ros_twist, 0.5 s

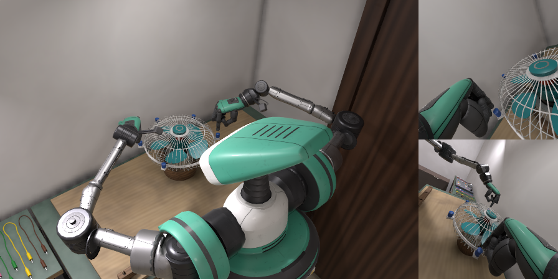R 475 -259 213, 9 34 -94, 49 81 34, 0, tips 21 44 80, 17 48 125, 6 43 74, -10 40 66, -22 39 60. L 615 10 213, 23 -25 -94, -82 47 -33, 0, tips 21 -44 80, 18 -48 125, 6 -43 74, -10 -40 66, -22 -39 60. Base. Camera -348 515 1159, 56 -49 -67, -64 -77 4

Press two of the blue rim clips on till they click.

right_twist: {linear: {x: -0.007, y: -0.005, z: -0.024}, angular: {x: 0.00, y: 0.00, z: 0.00}}
right_gripper: {position: 0.000}
right_thumb: {thumb_x: 0.000, thumb_y: 0.000, thumb_z: 0.000}
right_index: {index_x: 0.000, index_y: 0.000, index_z: 0.000}
right_middle: {middle_x: 0.000, middle_y: 0.000, middle_z: 0.000}
right_ring: {ring_x: 0.000, ring_y: 0.000, ring_z: 0.000}
right_little: {little_x: 0.000, little_y: 0.000, little_z: 0.000}
left_twist: {linear: {x: -0.009, y: 0.002, z: -0.024}, angular: {x: 0.00, y: 0.00, z: 0.02}}
left_gripper: {position: 0.000}
left_thumb: {thumb_x: 0.000, thumb_y: 0.000, thumb_z: 0.000}
left_index: {index_x: 0.000, index_y: 0.000, index_z: 0.000}
left_middle: {middle_x: 0.000, middle_y: 0.000, middle_z: 0.000}
left_ring: {ring_x: 0.000, ring_y: 0.000, ring_z: 0.000}
left_little: {little_x: 0.000, little_y: 0.000, little_z: 0.000}
cmd_vel: {linear: {x: 0.000, y: 0.000}, angular: {z: 0.000}}
